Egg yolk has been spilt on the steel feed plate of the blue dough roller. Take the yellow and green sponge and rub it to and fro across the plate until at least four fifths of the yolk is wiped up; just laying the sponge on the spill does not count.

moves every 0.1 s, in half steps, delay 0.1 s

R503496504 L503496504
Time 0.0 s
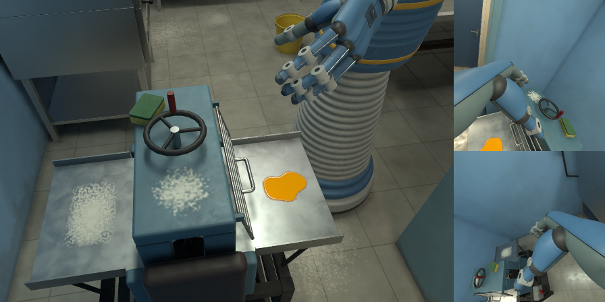C549 R432595568516547413408539504154t526483696i537667699m507668700r478668694e547508661 L528612412418557501507508599153t526517696i537333699m507332700r478331694e589493502

R503496504
Li502500500m501500500r500517502
Li503500500m502500500r500566490
Li504500500m503500500r502594454
Lm503500500r504580417
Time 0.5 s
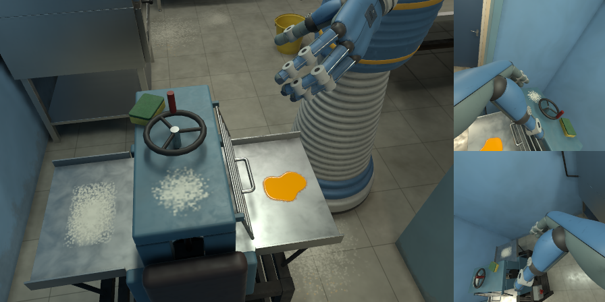C549 R432595568516547413408539504154t526483696i537667699m507668700r478668694e547508660 L528612412418557501507508599153t526517696i539333699m508332700r478357695e590493502

Lr504537426
hold
L502496502r500500488
Lt500499500i500502501m500501500r500500497
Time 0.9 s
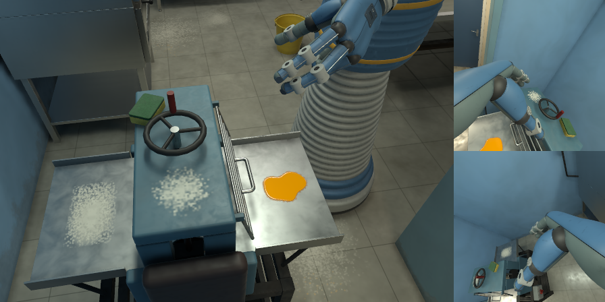C549 R432595568516547413408539504154t526483696i537667699m507668700r478668694e547508660 L528612412418557501507508599153t526518696i541333699m511332700r482435609e590493502

L485498509493506495500t500491502i500513501m500509500
L460502522481518487500t500486502i500515501m500512500
L431506534469530480500t500486502i501512500m500512500
L411510544460536473500t500491500i501510499m500512500e418554569
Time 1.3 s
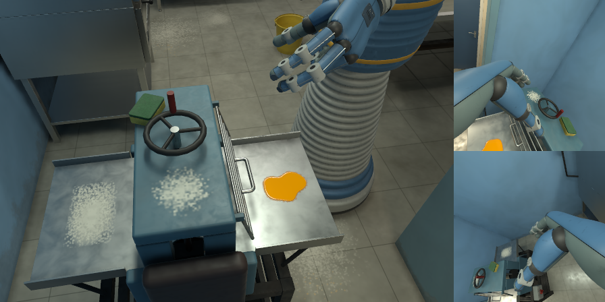C549 R433595568516547413408539504154t526483696i537667699m507668700r478668694e547508660 L525612412419559502511511599142t526511698i541346700m511340700r482435607e588494504

L402510548456540472500t500496500i500511500m500512500e416562578
L398510551455540470500i500510500m500512500e427558576
L400510551455542470500t500497498m500505500e454540554
L402510550455542470500t500491499m500505500e476522531
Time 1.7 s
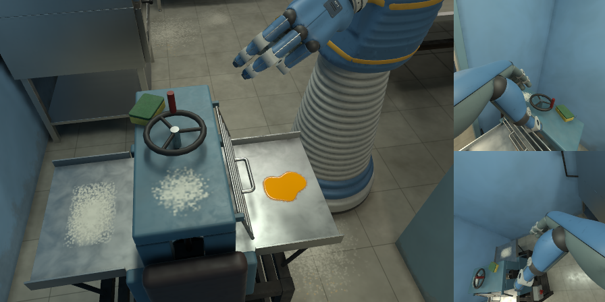C549 R432596568516547413408539504154t526483696i537667699m507668700r478668694e547508660 L508616421433574503539531587117t527501698i542359700m511357699r482435607e575503517

L402512550453542471500t500489500i500501500m500504500e489510515
R504496501 L400510551454542473500t500497500i500503500r500500499e493506507
L398510553454542473500t500487501i499508500m500509499r500499496e494504501
L398510553456540472500t500495500i500502500m500502500r500500499e493506495
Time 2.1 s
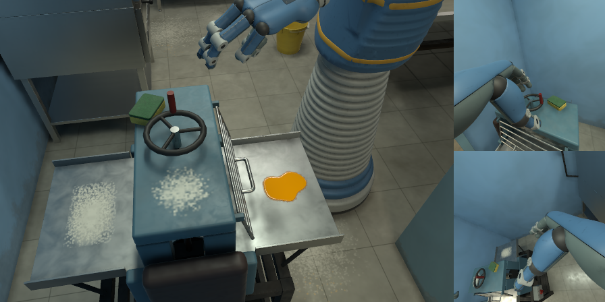C549 R433595568516547413408539504154t526483696i537667699m507668700r478668694e548508661 L493619427446584498562541567105t527492698i542361700m511361700r482435606e575503519

L398512553456542472500t500487500i500504500m500505500r500500497e490506490
L400514553456542472500t500504500i500495500m500495501r500501503e482514489
L402518550454542473500t500505500i500496500e473522489
L401524546454542474500r500500503e465530487
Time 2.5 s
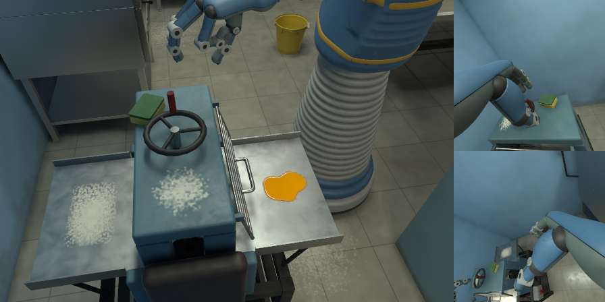C549 R432595568516547413408539504154t526483696i537667699m507668700r478668694e547508661 L474623436462591485585540534094t527484699i542364700m511363700r482436605e574503519

L402532540456542474500e451546489
L404540531456542474500e438558494
L410550520456542474500e429570494
L418562508456542474500e422580489
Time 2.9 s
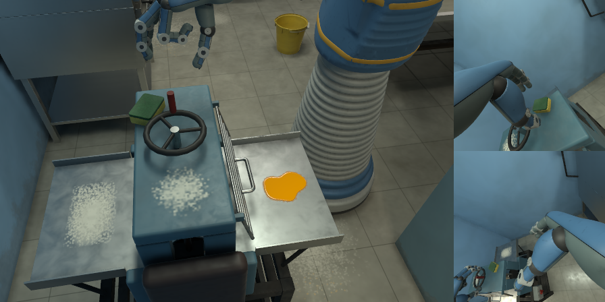C549 R432595568516547413408539504154t526483696i537667699m507668700r478668694e548508660 L460629441472592471595530506102t527489698i542361700m511361700r482435607e570507517

L436570494458540476500e425584484
L456570482461538479500e429584482
L475554478471528487500
hold
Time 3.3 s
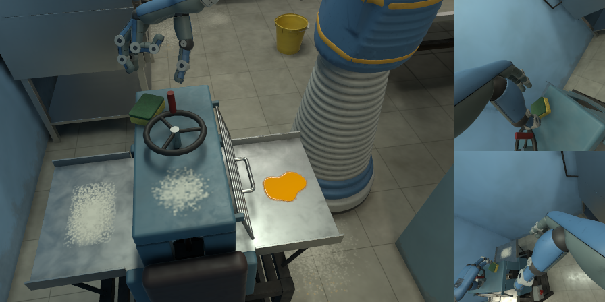C549 R432595568516547413408539504154t526483696i537667699m507668700r478668694e548507661 L448640440479587455597511477102t527489698i542361700m511361700r482435607e560518515

L499508494494506501500
hold
hold
R502498502 L504498499
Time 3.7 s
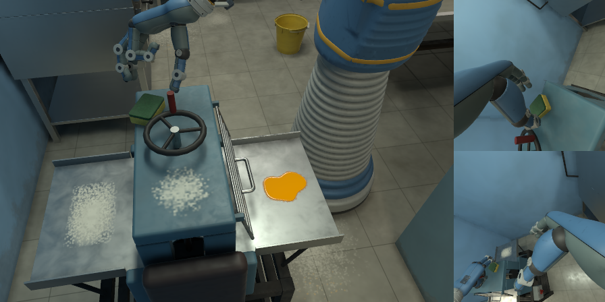C549 R432595568516547413408539504154t526483696i537667699m507668700r478668694e548507661 L446644438478584451595507470102t527489698i542361700m511361700r482435607e556522516

hold
hold
L506496501
L508494500
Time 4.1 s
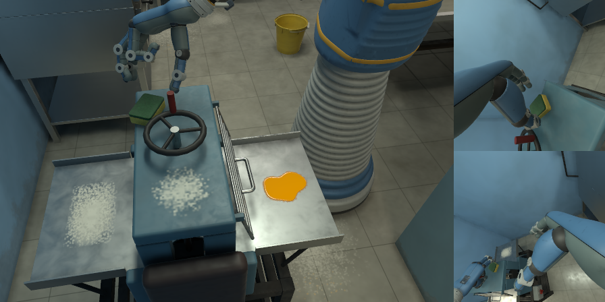C549 R432595568516547413408539504154t526483696i537667699m507668700r478668694e548507661 L446644438478584451595507470102t527489698i542361700m511361700r482435607e556522516

hold
hold
hold
hold
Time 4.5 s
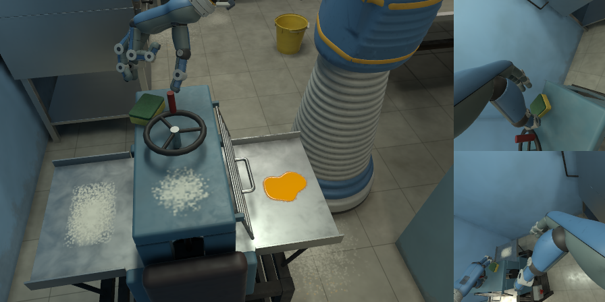C549 R432595568516547413408539504154t526483696i537667699m507668700r478668694e548507661 L447644438478584451595507470102t527489698i542361700m511361700r482435607e556522516

L498512492t500492500i500508500m500508500
L495526483500502500500t500497500i500501500m500502500
L491540473t500486499i500507500m500507499r500500496
L490546469t500497500i500505500m500505500r500500499
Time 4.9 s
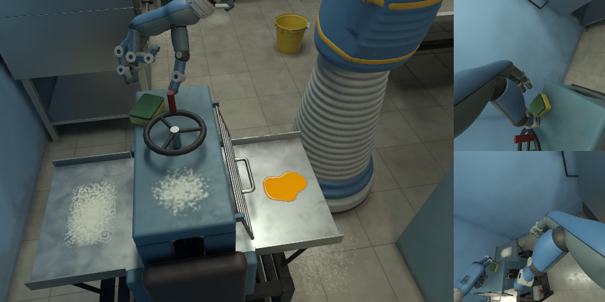C549 R432595568516547413408539504154t526483696i537667699m507668700r478668694e548507661 L446647436478584451595507469093t527484698i542365700m511365700r482435607e554525513

L488548470t500497500i500505500r500500501
L490546471i500501500m501500500r500500502
L491540475t500486499i500506500m500505499r500500498
L494532481t500498500i500502500m500502500r500500501
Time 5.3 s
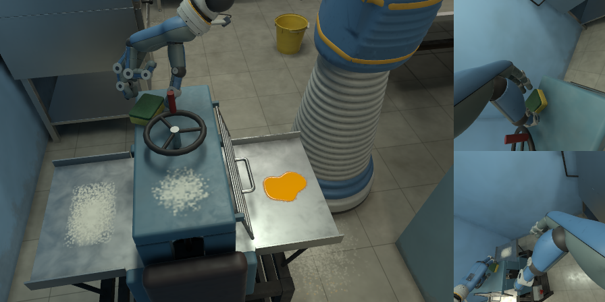C549 R432595568516547413408539504154t526483696i537667699m507668700r478668694e548507661 L443655431478584451595507469084t527480698i542370700m511369700r482435606e550531508

L498518488t500493499i500505499m500506499r500500499
L501508496t500506500i500499500m500499500r500500502
Lm500499500
Lr500500501
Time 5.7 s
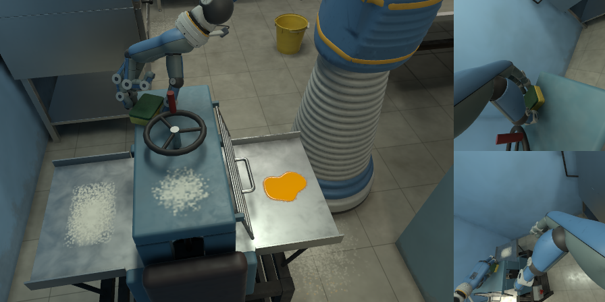C549 R432595568516547413408539504154t526483696i537667699m507668700r478668694e548507661 L442659429478584451595507469073t527473698i541375699m511374699r482435606e549534506

hold
hold
hold
hold
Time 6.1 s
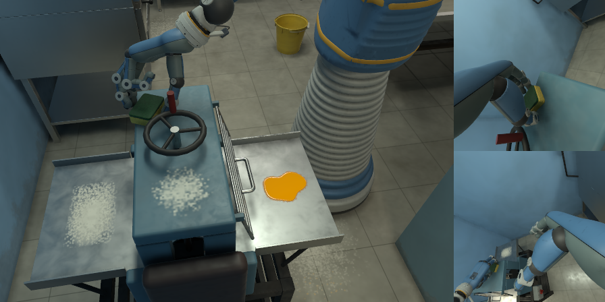C549 R432595568516547413408539504154t526483696i537667699m507668700r478668694e548507661 L442659429477584451595507469079t527478698i542373700m511372699r482435607e548534507

L503496504
hold
hold
Lt500491500i500509500m500508500
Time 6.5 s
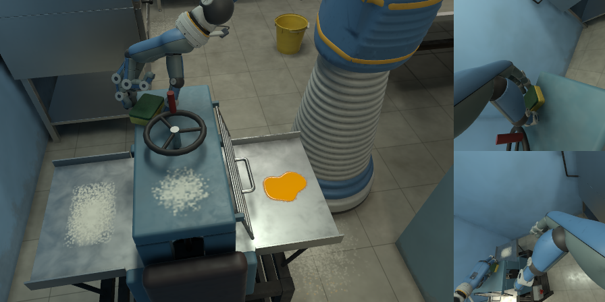C549 R432595568516547413408539504154t526483696i537667699m507668700r478668694e548507661 L442659429478584451595507469079t527478698i542373700m511372699r482435607e548534507

Lt500487500i500512500m500512500
Li500512500m500512500
Lt500498500i500501500m500501500r500500499
Lt500495499i500502499m500501499r500500496
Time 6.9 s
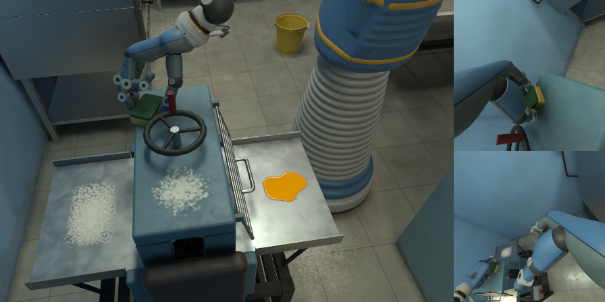C549 R432595568516547413408539504154t526483696i537667699m507668700r478668694e548507661 L442659429478584451595507469059t527468698i542383700m511382699r482435607e548534507

Lt500492499i500504499m500502499r500500495
L505488505r500500495
L506470509r500500495
L509440516t501495499i500504500m500503500r500500495
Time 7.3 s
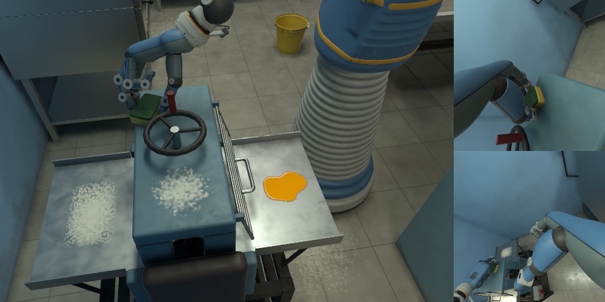C549 R432595568516547413408539504154t526483696i537667699m507668700r478668694e548507661 L442658429477584451595507469053t526464698i542385699m511384699r482435601e549533507

L513410522500502500500m500503500r500499495e530450498
L516388527500504500500t501495500m500503500r500499496
L516374531500508498500t500495500i499504500m500503500r500499496
L523370532500510498500i499504499r500499496
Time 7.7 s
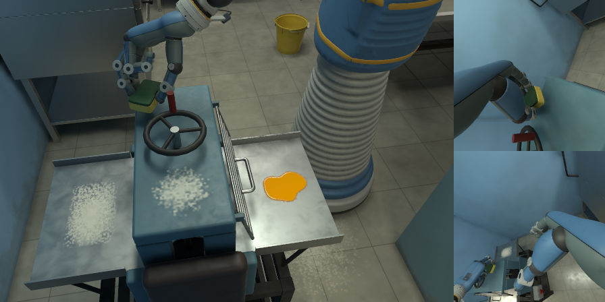C549 R432595568517547413408539503154t526483696i537667699m507668700r478668694e548507661 L443646431476584451594508468051t527463697i542386700m511385699r482434596e554525509

L532370528502510498500r500499497
L558388517502510500500t500497500m500502500r499498498
L590418502504512499500t500498500i500502500r500499501
L616450487502512500500m500501500r500500504
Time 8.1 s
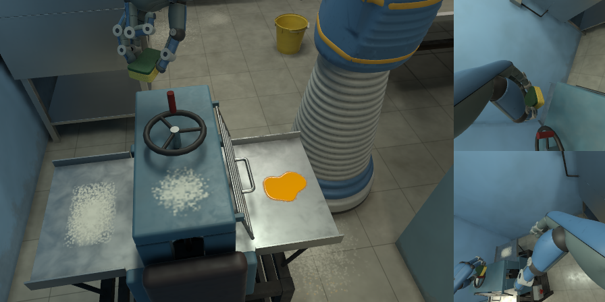C549 R432595568517547413408539503154t526483696i537667699m507668700r478668694e548507661 L448625436474583451593507463049t526462698i541388699m511387699r482433592e566510509

L632478476502512498500t500498499r500501506
L637496473504510497500r500502506
L639506470503510495500r500501505
L639512470503510495500r500501504
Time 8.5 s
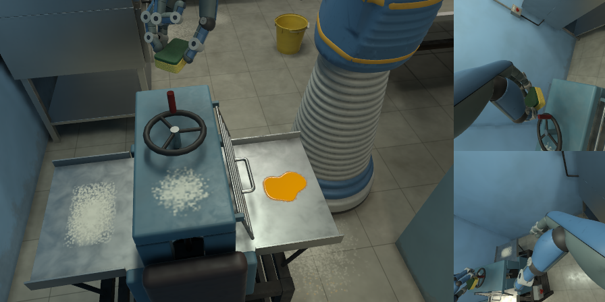C549 R433595568517547413408539503154t526483696i537667699m507668700r478668694e547508661 L470619432469583453589509456051t526464698i542387700m511387699r481434598e582497505

L637516471503510495500t500498500i500502500r500500503
L635524471501510496500r500501503
L633536471501510496500
L627550473501510494500
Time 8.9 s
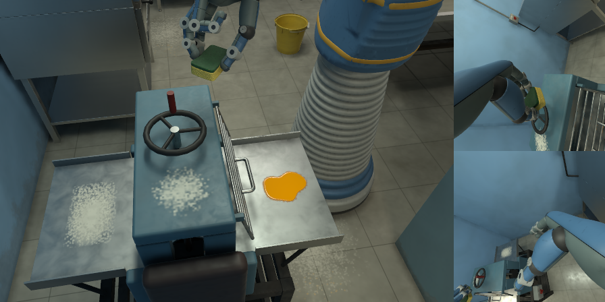C549 R432595568517547413408539503154t526483696i537667699m507668700r478668694e547508661 L490621427466583455587509451052t526465698i542387700m511387699r481435602e589493499

L621566474503512493500r500500501
L611580474501512494500
L603592475501510496500
L591602478501510496500r500500501
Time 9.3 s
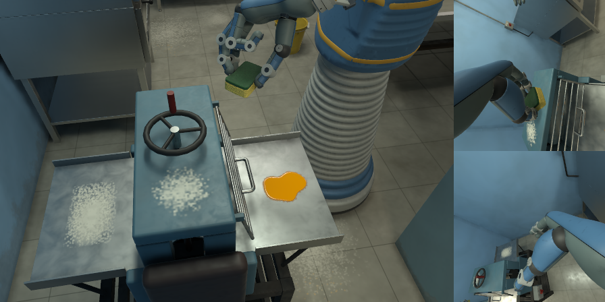C549 R432595568516547413408539504154t526483696i537667699m507668700r478668694e547508661 L510631423464583458583508445052t526465698i542387700m511387699r481435603e594492488

L582612482501510496500
L573618486501510496500
L565622487499510496500
L558622486500510498500
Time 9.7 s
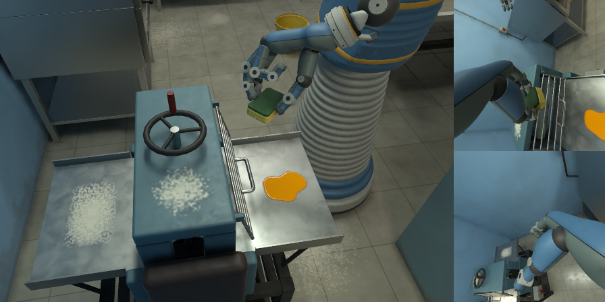C549 R432595568516547413408539504154t526483696i537667699m507668700r478668694e547508661 L523649419461584461579508439052t526465698i542387700m511387699r481435604e591500471

L553624487500510498500
L551624488500510498500
L551624490500510498500
L551624490500510498500
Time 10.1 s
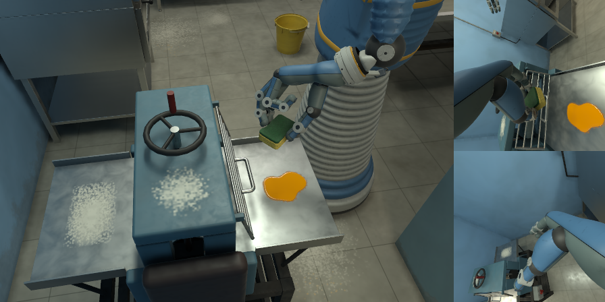C549 R432595568516547413408539504154t526483696i537667699m507668700r478668694e547508661 L532671416459584463575508434052t526465698i542387700m511387699r481435604e586514453

L551624490500510500500
L551622490500510500500
L549620488500510500500
L545608489500510498500
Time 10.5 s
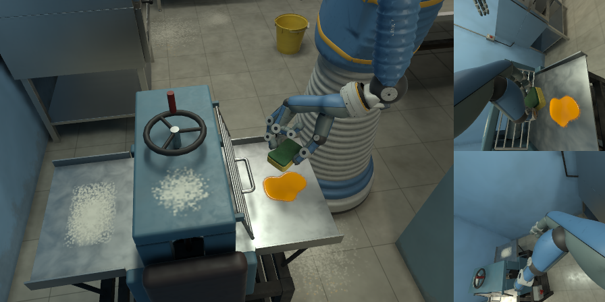C549 R432595568516547413408539504154t526483696i537667699m507668700r478668694e547508661 L540693414457584466571507430052t526465698i542387700m511387699r481435604e582533437

L539590492500508498500
L528562496
hold
L509510502
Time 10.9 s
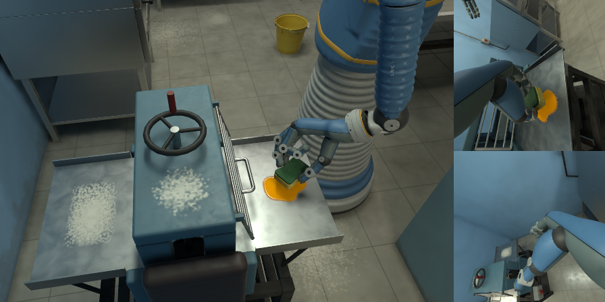C549 R432595568516547413408539504154t526483696i537667699m507668700r478668694e547508661 L546711412456584468567507426052t526465698i542387700m511387699r481435604e582551427

hold
hold
L502496502
hold
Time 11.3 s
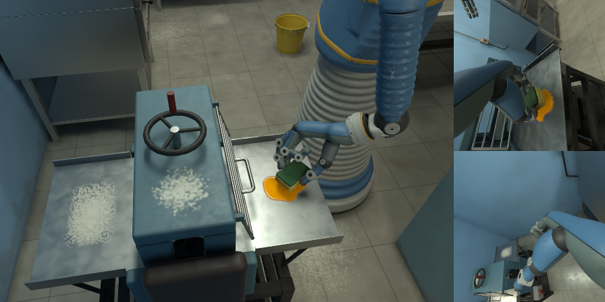C549 R432595568516547413408539504154t526483696i537667699m507668700r478668694e547508661 L547711413456584468567507426052t526465698i542387700m511387699r481435604e582551427

hold
L500494502
hold
hold
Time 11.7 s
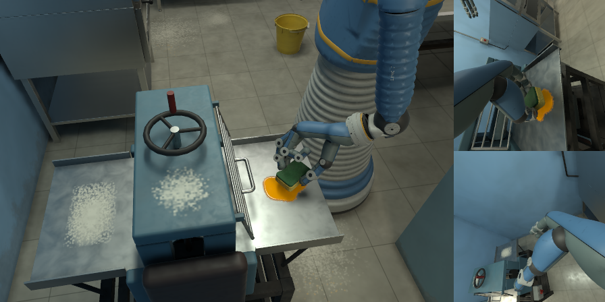C549 R432595568516547413408539504154t526483696i537667699m507668700r478668694e547508661 L547711412456584468567507426052t526465698i542387700m511387699r481435604e582551427

hold
L500516502
L503534504
L512548510
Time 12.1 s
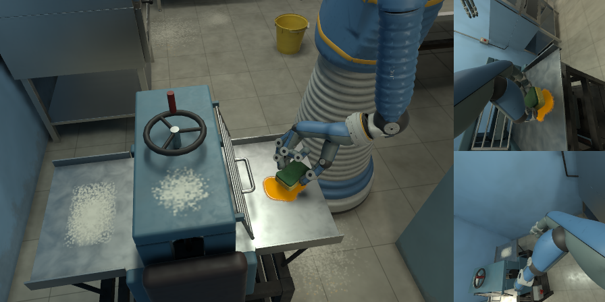C549 R432595568516547413408539504154t526483696i537667699m507668700r478668694e547508661 L546712412456584468567507426052t526465698i542387700m511387699r481435604e582551427

L522546518
L532530526
L534512526e511520485
L518500511e507508493
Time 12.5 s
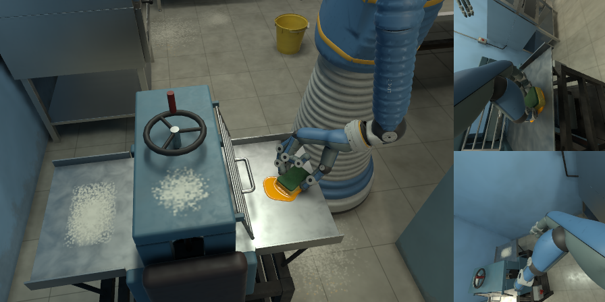C549 R432595567516547413408539504154t526483696i537667699m507668700r478668694e547508661 L549720415456584468567507426052t525465698i541388700m511387699r481435604e583559423

L498500490
L475500476
L469500476
L482498493
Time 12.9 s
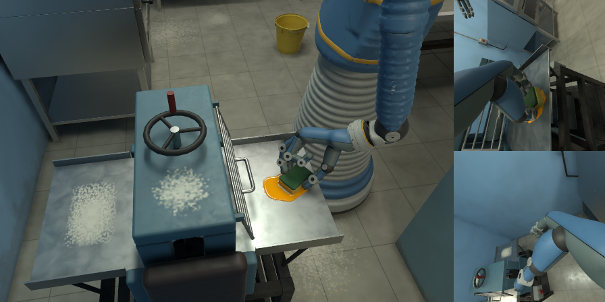C549 R433595568516547413408539504154t526483696i537667699m507668700r478668694e547508661 L549720414456584468567508426052t525465698i542388700m511387699r481435604e583560423

L503496516
L524486528
L529474531
L497464517
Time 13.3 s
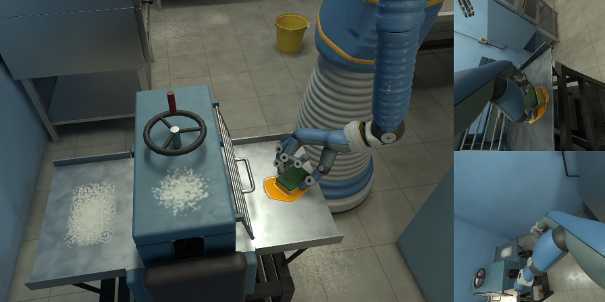C549 R432595567516547413408539504154t526483696i537667699m507668700r478668694e547508661 L548720415456584468567507426052t525465698i542388700m511387699r481435604e583559424

L451464502
L416480488
L405500484
L423520481
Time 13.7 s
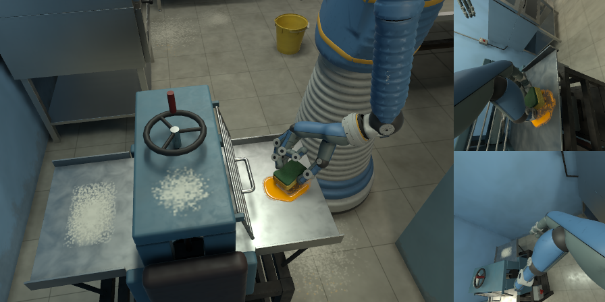C549 R433595568516547413408539504154t526483696i537667699m507668700r478668694e547508661 L544715416456584468567507426052t526465698i542388700m511387699r481435604e581554427

L449530478
L468524472
L478510474
L498500488
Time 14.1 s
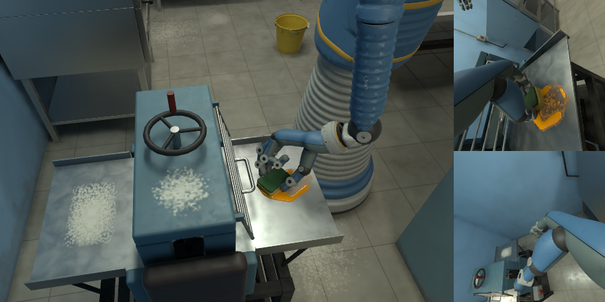C549 R432595568516547413408539504154t526483696i537667699m507668700r478668694e547508661 L532720411456584468567507426052t526465698i542388700m511387699r481435604e577559428

L516500507
L529500525
L531500533
L512500520
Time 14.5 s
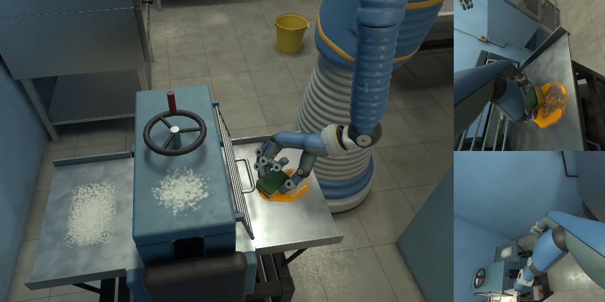C549 R432595568516547413408539504154t526483696i537667699m507668700r478668694e547508661 L533720411456584468567507426052t525465698i541388700m511387699r481435604e577559428

L490496500
L474486483e495500505
L474474471
L498464462
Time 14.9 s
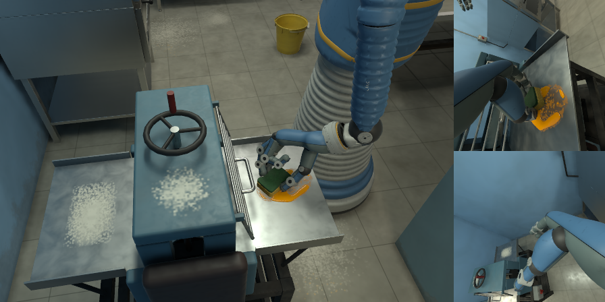C549 R432595568516547413408539504154t526483696i537667699m507668700r478668694e547508661 L532719412456584468567507426052t525465698i542388700m511387699r481435604e577558428

L528464456
L552478453
L558500454
L550522474
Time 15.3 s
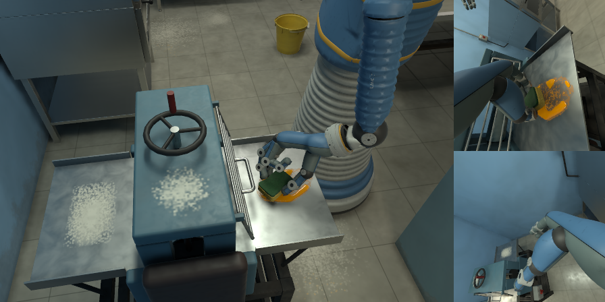C549 R432595568516547413408539504154t526483696i537667699m507668700r478668694e547508661 L535715404456584468567507426052t525465698i542388700m511387699r481435604e581556426

L542534498
L536528519
L535512524
L518500511
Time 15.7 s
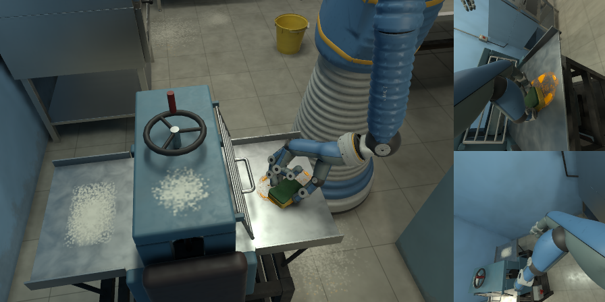C549 R432595568516547413408539504154t526483696i537667699m507668700r478668694e547508661 L541720403456584468567507426052t525465698i542388700m511387699r481435604e583560423

L498498492
L477500478
L469500476
L483500495
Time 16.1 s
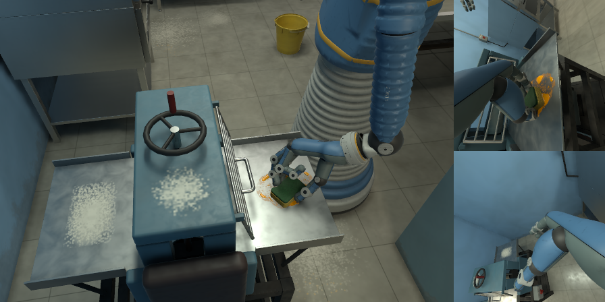C549 R433595568516547413408539504154t526483696i537667699m507668700r478668694e547508661 L541720402456584468567507426052t525465698i542388700m511387699r481435604e583561423

L501498514
L513498522
L512498518
hold
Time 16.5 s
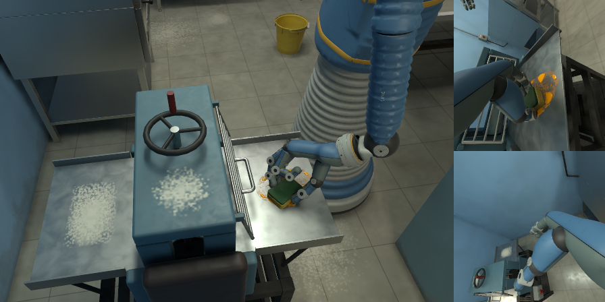C549 R432595567516547413408539504154t526483696i537667699m507668700r478668694e547508661 L540720402456584468567507426052t525465698i541389700m511387699r481435604e582561423

hold
hold
hold
hold
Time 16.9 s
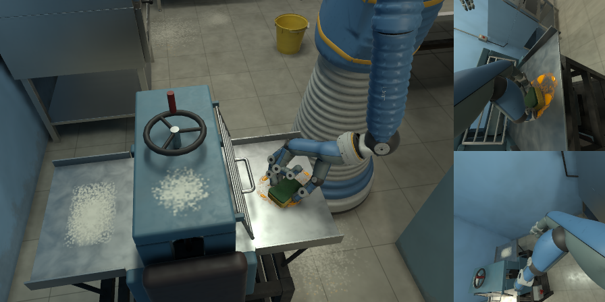C549 R432595568516547413408539504154t526483696i537667699m507668700r478668694e547508661 L541720403456584468567507426052t525465698i541388700m511387699r481435604e582560423

hold
hold
hold
hold
